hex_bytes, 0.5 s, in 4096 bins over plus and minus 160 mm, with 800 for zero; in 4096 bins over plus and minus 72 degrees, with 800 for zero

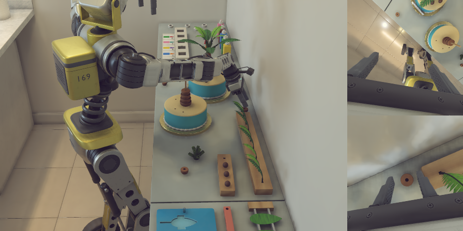R 304 945 1596, 46 88 -9, -19 -1 -98, 49. L -117 566 1732, 0 100 0, 48 0 -88, 110. Base. Camera 1001, -1 54 84, 100 1 0

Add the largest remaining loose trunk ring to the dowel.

78D8058C97F980080E8E0800800800800800800000800800800
